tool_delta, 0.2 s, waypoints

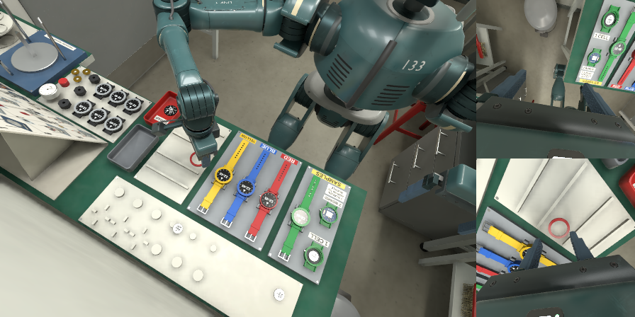R -47 580 316, 0 100 1, -41 -1 91, 55. L 428 443 132, 0 100 0, -86 0 51, 110. Base. Camera 622, 8 88 46, 100 -9 0

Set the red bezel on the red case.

R506509516500500498500 L500500500
